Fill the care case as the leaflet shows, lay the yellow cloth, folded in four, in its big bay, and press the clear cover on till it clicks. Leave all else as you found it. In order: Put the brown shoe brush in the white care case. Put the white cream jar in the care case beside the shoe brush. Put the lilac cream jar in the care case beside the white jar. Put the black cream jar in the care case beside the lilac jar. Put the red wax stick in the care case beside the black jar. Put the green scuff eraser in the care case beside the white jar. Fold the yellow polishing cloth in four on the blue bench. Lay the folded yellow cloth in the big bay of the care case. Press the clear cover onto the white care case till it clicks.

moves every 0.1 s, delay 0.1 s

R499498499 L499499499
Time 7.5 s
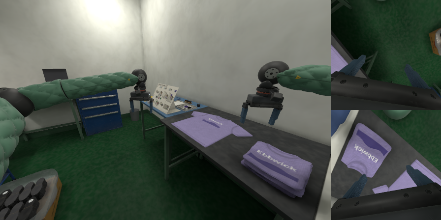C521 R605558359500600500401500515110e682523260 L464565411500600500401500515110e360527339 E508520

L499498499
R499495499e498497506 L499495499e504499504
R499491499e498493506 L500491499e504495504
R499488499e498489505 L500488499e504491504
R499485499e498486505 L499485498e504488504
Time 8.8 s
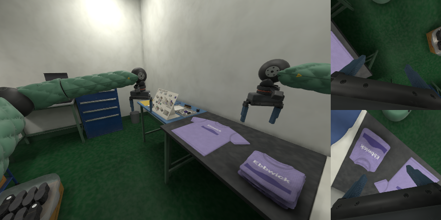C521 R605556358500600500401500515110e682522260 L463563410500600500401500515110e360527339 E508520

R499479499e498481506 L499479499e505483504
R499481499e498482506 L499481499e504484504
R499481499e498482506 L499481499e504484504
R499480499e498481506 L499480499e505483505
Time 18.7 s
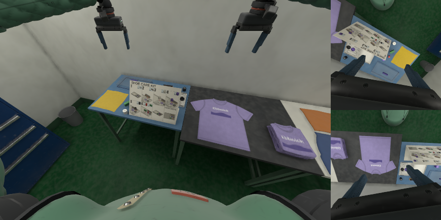C549 R584546377500600500400500500110e677511290 L436553408500600500400500500110e347515318 E500548

B530545481
B528541481
B528541481
B526539483
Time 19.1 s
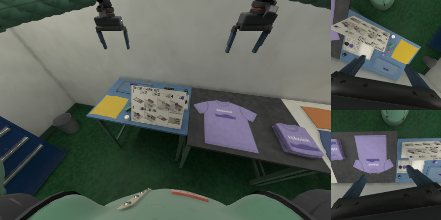C549 R584546377500600500400500500110e677511291 L436553408500600500400500500110e346515319 E500548

B525538484
B524536484
B524535484
B522534485
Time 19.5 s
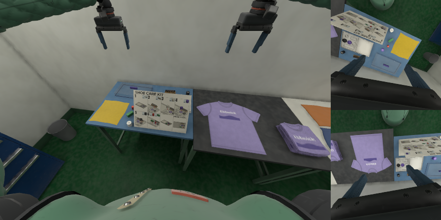C549 R584546377500600500400500500110e677511290 L436553407500600500400500500110e346515319 E500548

B521532486
B520530487
B518527488
B518526488
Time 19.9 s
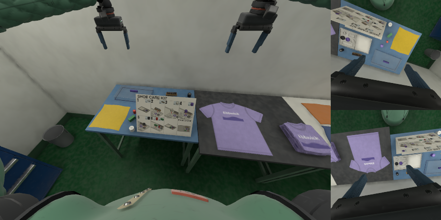C549 R584546377500600500400500500110e677511290 L436553407500600500400500500110e346515319 E500548

B516524489
B514522491
B513521491
B512518492
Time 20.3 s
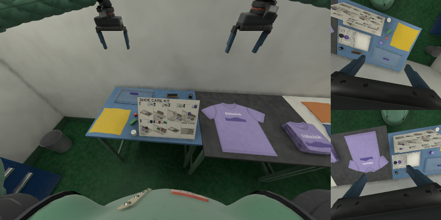C549 R584546377500600500400500500110e676511290 L436553407500600500400500500110e345515320 E500548

B511516493
B509513494
B507511495
B506510496
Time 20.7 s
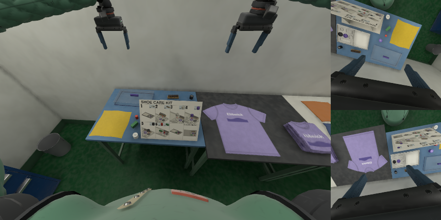C549 R584546377500600500400500500110e676511290 L436553407500600500400500500110e345515320 E500548

B505507497
B503505498
hold
hold
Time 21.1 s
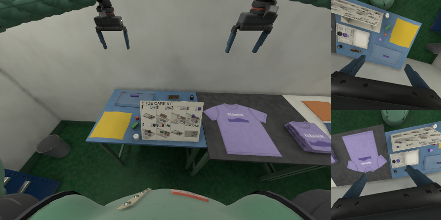C549 R584546377500600500400500500110e676511290 L436553407500600500400500500110e345515321 E500548

hold
hold
hold
hold
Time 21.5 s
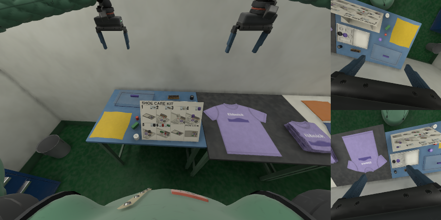C549 R584546377500600500400500500110e675511291 L436553408500600500400500500110e344515321 E500548

hold
hold
hold
hold
R495509505500504500500
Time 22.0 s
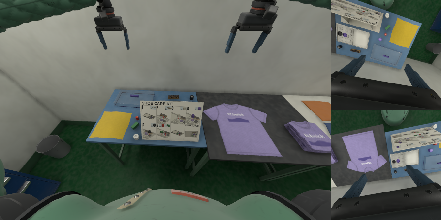C549 R584546377500600500400500500110e675511291 L436553408500600500400500500110e345515321 E500548

R489520513500508500493
R483532521500511500500
R479540526500514500489e481503532
R477544528500516500500
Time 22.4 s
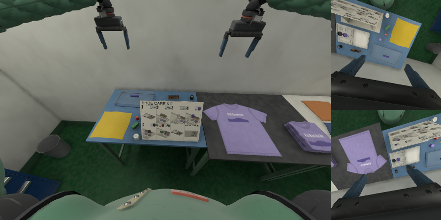C549 R580555383500600500401500511103e672512297 L436553408500600500400500500110e344515322 E500548

R476544528501517500495
R476544528501517500500
R478544528501517500496e473509537
R478544528501517500500e471509537
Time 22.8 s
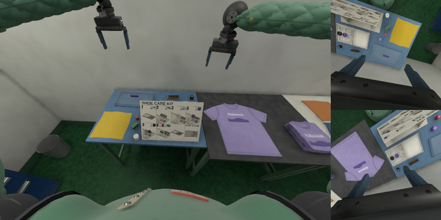C549 R570575395500600499406500535094e664515310 L436553407500600500400500500110e345515321 E500548

R477545528501517500496e470514538
R477545529501516500500e468517538
R478545529501516500495e467520537
R478544529501517500500e465520536
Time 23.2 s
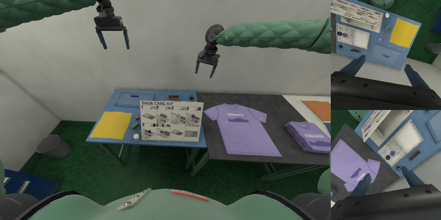C549 R561595409500600499418501557086e653519324 L436553407500600500400500500110e345515321 E500548

R478544529501517500496
R478545529501517500500
R478545529501517500495
R478545529501517500500
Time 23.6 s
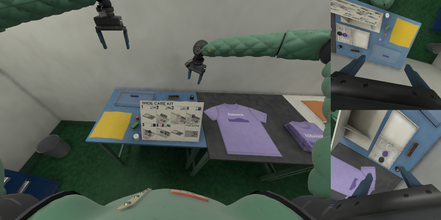C549 R551615421500600499435501576077e640527336 L436553407500600500400500500110e345515320 E500548

R478544529502516501496e458527529
R478545530501517500500e455531528
R479543530501517500495e454534526
R479543528501516500500
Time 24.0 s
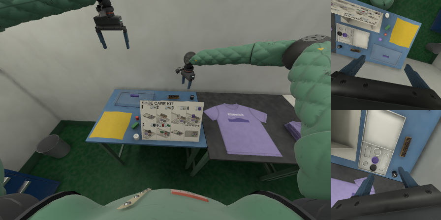C549 R542636435500600499457501590068e625538348 L436553407500600500400500500110e345515320 E500548

R480543527501515500497
R480540527502515500500
R482538525502515500496
R482537524501514500500
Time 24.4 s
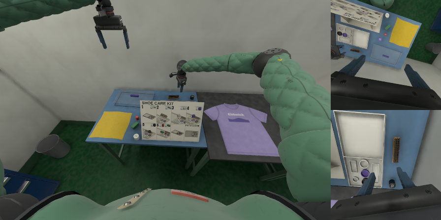C549 R533655447500600499479501598060e608551356 L436552407500600500400500500110e345515320 E500548

R483535523501514500500
R487528519501511500500
R491520514501508500500
R496509507
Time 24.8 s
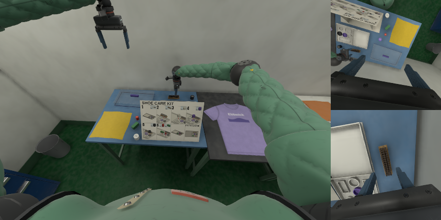C549 R525671457500600499499501600056e591564359 L437552407500600500400500500110e345515320 E500548

R500501501501502500497
R502497499501501500497
hold
hold
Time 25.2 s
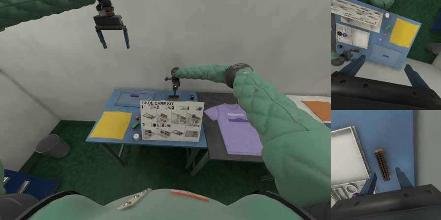C549 R524673459500600500503500600053e588567360 L437552406500600500400500500110e345514320 E500548

R500499499
hold
hold
hold
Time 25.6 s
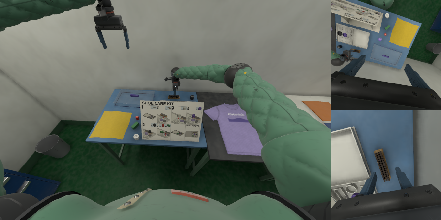C549 R524674459500600500503500600053e588567360 L437552407500600500400500500110e345515320 E500548

R500505495500497501500
R498512491500496501500
R498518492500497500500
R499519496
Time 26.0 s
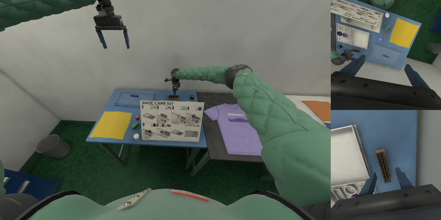C549 R523676458500600500500500600053e588568360 L437552407500600500400500500110e345515320 E500548

R500518497
R501514498
R501507498
R501501499
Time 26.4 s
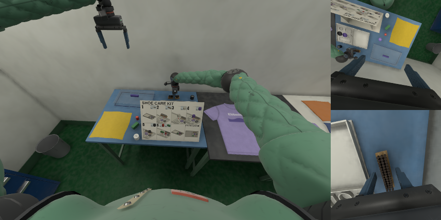C549 R523685457500600500498500600053e585574359 L437552407500600500400500500110e345515320 E500548

hold
R501498499501500501460
R501498499501500501460
R502498499500500500460
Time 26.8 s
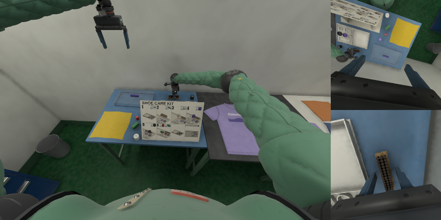C549 R523686457499600500498500600053e586574359 L437552407500600500400500500110e345515320 E500548

R501498498500500500460
R500498498500500500470
R501498499
hold
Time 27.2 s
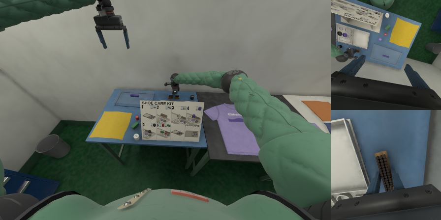C549 R523686457499600500498500600029e586574359 L437552407500600500400500500110e345515320 E500548

hold
hold
R502487498e488500502
R504477496
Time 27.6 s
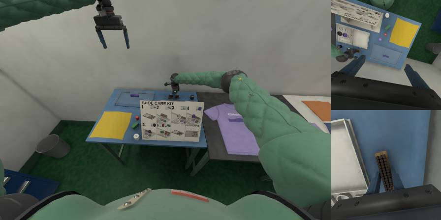C549 R523685457499600500498500600029e586574359 L437552407500600500400500500110e345515320 E500548

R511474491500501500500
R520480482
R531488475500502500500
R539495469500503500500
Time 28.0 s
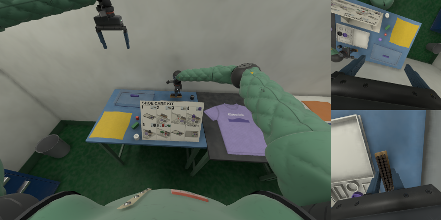C549 R529676452500600501499499600029e595566358 L437553406500600500400500500110e346515320 E500548

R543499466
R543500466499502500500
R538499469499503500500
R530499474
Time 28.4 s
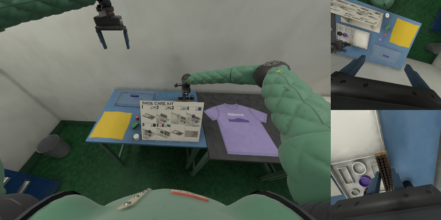C549 R546676438500600501503499600029e616560352 L437553407500600500400500500110e345515320 E500548

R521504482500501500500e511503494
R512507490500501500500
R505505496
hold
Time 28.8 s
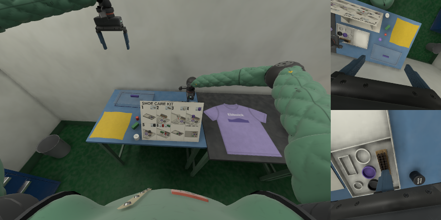C549 R553679432499600501505499600000e625559348 L436553407500600500400500500110e345515320 E500548

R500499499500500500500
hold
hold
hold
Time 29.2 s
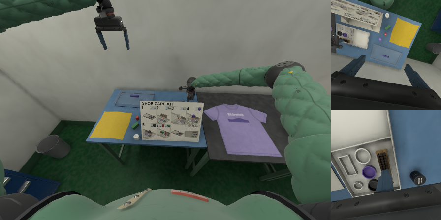C549 R553679432499600501505500600000e626559347 L436553407500600500400500500110e345515320 E500548

hold
R500494498500500499510
R499490498500500499540
R499491498500500500540
R501496498500500500540
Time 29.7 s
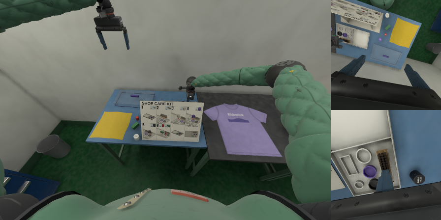C549 R553677431500600500505500600001e626558347 L436553407500600500400500500110e345515320 E500548

R501498499500500500522
hold
hold
hold
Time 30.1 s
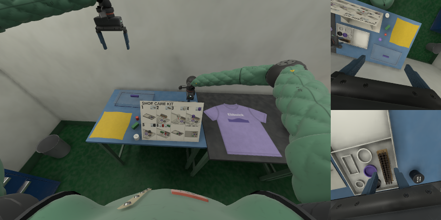C549 R553676431500600500505500600045e626557347 L436553407500600500400500500110e345515320 E500548

hold
hold
hold
R501497498
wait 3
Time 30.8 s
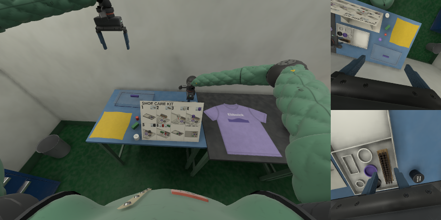C549 R553676431500600500505500600045e626557347 L436553407500600500400500500110e345515320 E500548

R500507499500501504496
R500516500500501507500
R500519499500500505500
R500516499
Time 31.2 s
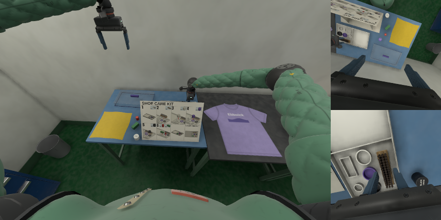C549 R553681431494600500506500600041e627561346 L436553407500600500400500500110e345515320 E500548

R500509499500500501500
hold
hold
R500497499501500500460
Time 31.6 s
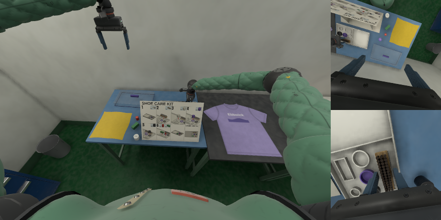C549 R552684431493600500506501600041e627564346 L436553407500600500400500500110e345515320 E500548

R501498499
R501499499500500500500
hold
hold
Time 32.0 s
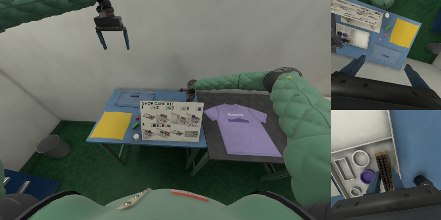C549 R553684431493600500506500600029e627564346 L436553407500600500400500500110e345515320 E500548

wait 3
R501498499
R503497499
R504497499
R505498498500500499500
R504500498500500497500
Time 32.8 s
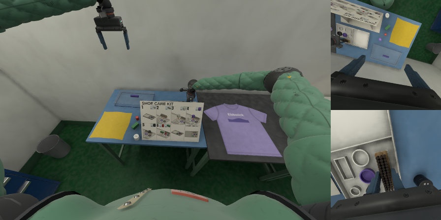C549 R553684431493600500506500600029e627564346 L436553407500600500400500500110e345515320 E500548

R502501499500500495500
R500502499500500495500
R499502499500500497500
R500501499
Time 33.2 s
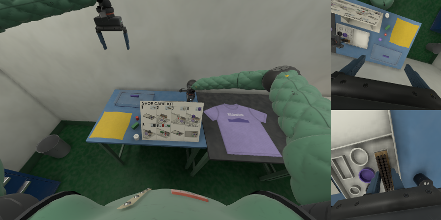C549 R554685431499600500506500600029e625563347 L436553407500600500400500500110e345515320 E500548

R501500499500500500500
hold
hold
R501500499500500500510
R501500499500500500509
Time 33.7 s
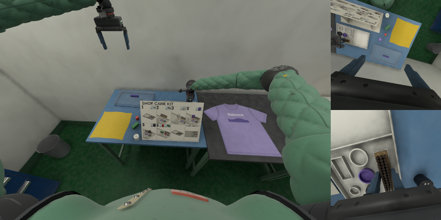C549 R554685431500600500506500600029e624563348 L436553407500600500400500500110e345515320 E500548

hold
hold
hold
hold
R501487498 L501509492499494500500
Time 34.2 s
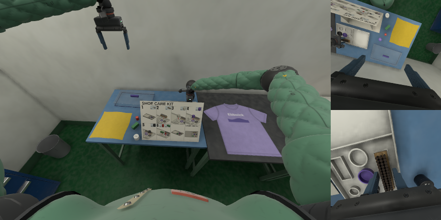C549 R554686431500600500506500600038e624563347 L436553407500600500400500500110e345515320 E500548

R502475499e498492502 L502522485499488500493
R509466503e501486501 L503536478498482500500
R518463507500500500507 L503544474497478499489
R531467513 L503549472497475499500e493519498
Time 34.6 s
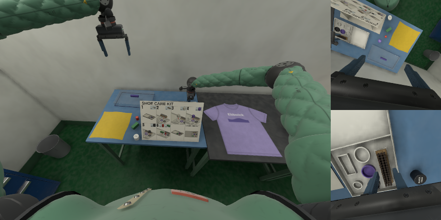C549 R555677432500600500506500600038e627557347 L437563401500600498401500484103e342519318 E500548

R541475518500500500512 L504550472497475499495
R547479521 L505551471497474498500
R547482521500500500505 L506552471497474497496
R546486520 L504550472497475497500e492523495
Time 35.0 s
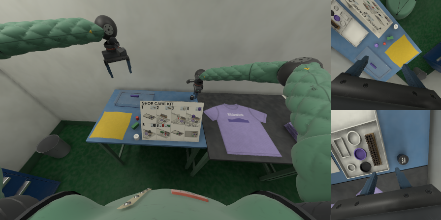C549 R571665440500600500506500600050e634553343 L438586390504600494415500448094e336527315 E500548

R545491520500500500505 L504549472497475497495e493520495
R545497520 L503551471497474497500e494521495
R539503517 L504550473498475497495
R531505513 L504550473499476497500
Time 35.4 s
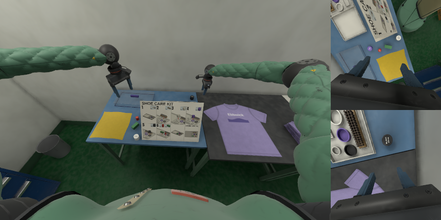C549 R591662449500600499506501600060e637554341 L440609378510599492441500419085e331536310 E500548

R522504509 L504551473499479497496
R511501504 L503551474499487498500e497523498
R503499500501500500503e488509508 L502551475500496499496e502520503
Re488506508 L504548475500498500500
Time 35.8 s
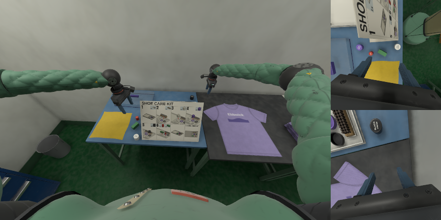C549 R601664454500600499506501600060e636558341 L441632367516599494468500405076e327546305 E500548

L506547476500496500496
L507546476500493499500
L508544477500489498496e504523504
L508541479500488498500e506523505
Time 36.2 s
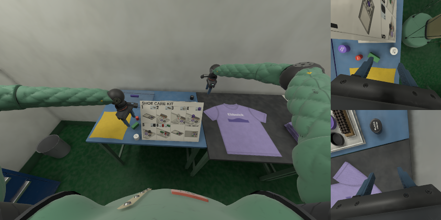C549 R601664454500600500506500600063e636557341 L443653356517598495474500403068e327556305 E500548

L509540479500488498500e507523506
L508532483500490498500
R501499499 L505523487500493499500
L502511493
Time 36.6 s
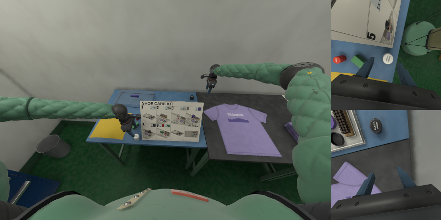C549 R601664454500600500506500600063e636557341 L447671348521598498491500400064e329565306 E500548

L501503497501499500497
L500499499501499500497
L500498498500500500500
hold
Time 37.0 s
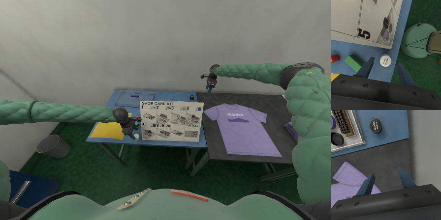C549 R601664454500600500506500600063e636557341 L447674347521598499494500400061e329567305 E500548

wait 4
L500498499
hold
hold
hold
L499510498
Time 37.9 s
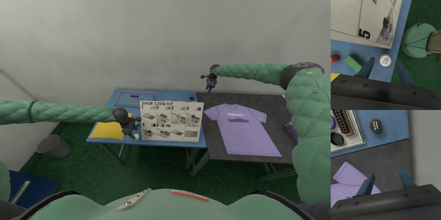C549 R601664454500600500506500600063e636557341 L447674347521598499494500400061e329567305 E500548

L499522497
L499526498
L500521499
L500512499e508505509
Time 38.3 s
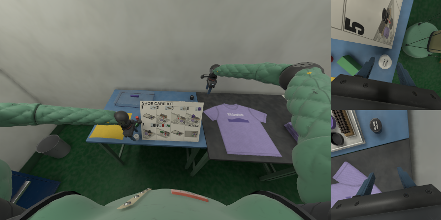C549 R601664454500600500506500600063e636557341 L447682346521598499494500400061e330571306 E500548

hold
hold
L501498498500500500460
L501499498500500500460
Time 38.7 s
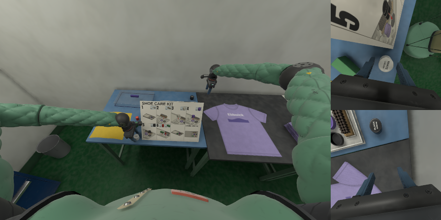C549 R601664454500600500506500600063e636557341 L447685346521598499494500400061e331572307 E500548

L500499499500500500460
L500499499500500500460
L500499499
hold
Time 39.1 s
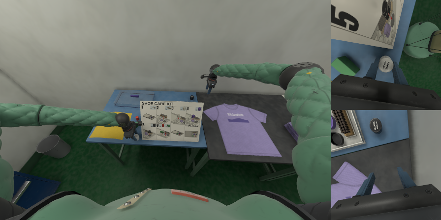C549 R601664454500600500506500600063e636557341 L447685346521598499494500400036e331572307 E500548

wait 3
L499486500
L496473503
L485468511
L474468521
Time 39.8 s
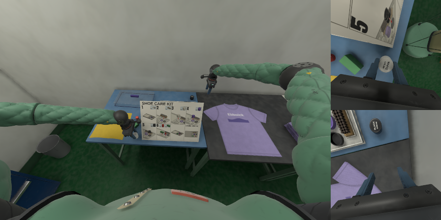C549 R601664454500600500506500600063e636557341 L445678347521598499494500400036e329569305 E500548

L466471531
L464475538e495483495
L468476544e500484503
L477477547
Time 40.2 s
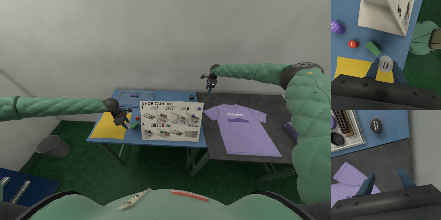C549 R601664454500600500506500600063e636557342 L431666362521598499494500400036e324561299 E500548

L490477552
L504480553
L521486551e531498545
L533491545
